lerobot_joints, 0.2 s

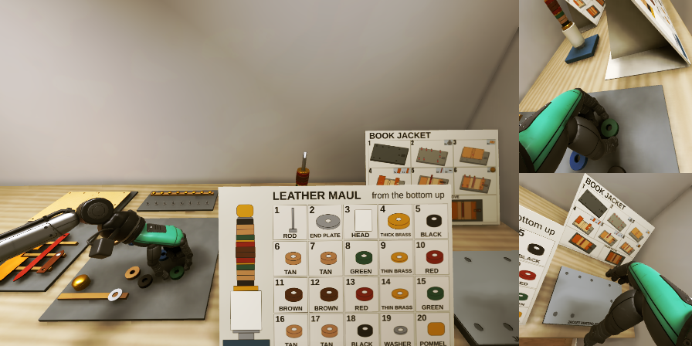R joints 89 110 -54 128 -92 79 -144, 379 -425 251, 0 0 -100, 97 -26 0, 96, tips 15 -12 123, 21 106 124, 4 106 125, -13 107 122, -28 104 102. L joints 53 73 -53 108 103 -59 -30, 450 234 23, -15 -9 -98, -55 84 1, 19, tips 15 -23 124, 15 -71 126, 6 -43 74, -10 -40 66, -22 -39 60. Torso joints 227. Base. Camera 158 6 464, 87 6 -49, 7 -100 -1
{"right_j1.pos": 88.5, "right_j2.pos": 109.8, "right_j3.pos": -54.4, "right_j4.pos": 127.9, "right_j5.pos": -92.2, "right_j6.pos": 78.5, "right_j7.pos": -143.9, "right_grip.pos": 100, "right_thumb_x.pos": 15.0, "right_thumb_y.pos": -12.0, "right_thumb_z.pos": 123.1, "right_index_x.pos": 21.1, "right_index_y.pos": 105.6, "right_index_z.pos": 124.2, "right_middle_x.pos": 3.9, "right_middle_y.pos": 106.3, "right_middle_z.pos": 125.3, "right_ring_x.pos": -12.5, "right_ring_y.pos": 106.7, "right_ring_z.pos": 121.6, "right_little_x.pos": -28.1, "right_little_y.pos": 104.4, "right_little_z.pos": 102.2, "left_j1.pos": 52.7, "left_j2.pos": 72.8, "left_j3.pos": -53.2, "left_j4.pos": 108.0, "left_j5.pos": 102.8, "left_j6.pos": -58.6, "left_j7.pos": -30.4, "left_grip.pos": 20, "left_thumb_x.pos": 15.2, "left_thumb_y.pos": -22.6, "left_thumb_z.pos": 124.1, "left_index_x.pos": 15.1, "left_index_y.pos": -70.6, "left_index_z.pos": 125.7, "left_middle_x.pos": 6.5, "left_middle_y.pos": -43.2, "left_middle_z.pos": 74.3, "left_ring_x.pos": -9.6, "left_ring_y.pos": -40.4, "left_ring_z.pos": 65.8, "left_little_x.pos": -21.7, "left_little_y.pos": -38.9, "left_little_z.pos": 59.7, "t1.pos": 227.3, "forward.pos": 0.0, "left.pos": 0.0, "turn_left.pos": 0.0}

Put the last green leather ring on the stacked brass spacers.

{"right_j1.pos": 88.5, "right_j2.pos": 109.8, "right_j3.pos": -54.4, "right_j4.pos": 127.9, "right_j5.pos": -92.2, "right_j6.pos": 78.6, "right_j7.pos": -143.9, "right_grip.pos": 100, "right_thumb_x.pos": 14.9, "right_thumb_y.pos": -12.0, "right_thumb_z.pos": 123.1, "right_index_x.pos": 21.1, "right_index_y.pos": 105.6, "right_index_z.pos": 124.3, "right_middle_x.pos": 3.9, "right_middle_y.pos": 106.3, "right_middle_z.pos": 125.3, "right_ring_x.pos": -12.6, "right_ring_y.pos": 106.7, "right_ring_z.pos": 121.6, "right_little_x.pos": -28.2, "right_little_y.pos": 104.3, "right_little_z.pos": 102.2, "left_j1.pos": 52.6, "left_j2.pos": 73.0, "left_j3.pos": -53.2, "left_j4.pos": 108.1, "left_j5.pos": 102.9, "left_j6.pos": -58.6, "left_j7.pos": -30.5, "left_grip.pos": 14, "left_thumb_x.pos": 15.2, "left_thumb_y.pos": -25.9, "left_thumb_z.pos": 124.2, "left_index_x.pos": 15.1, "left_index_y.pos": -64.9, "left_index_z.pos": 125.7, "left_middle_x.pos": 6.4, "left_middle_y.pos": -43.3, "left_middle_z.pos": 74.5, "left_ring_x.pos": -9.6, "left_ring_y.pos": -40.5, "left_ring_z.pos": 65.8, "left_little_x.pos": -21.5, "left_little_y.pos": -38.8, "left_little_z.pos": 59.6, "t1.pos": 227.3, "forward.pos": 0.0, "left.pos": 0.0, "turn_left.pos": 0.0}
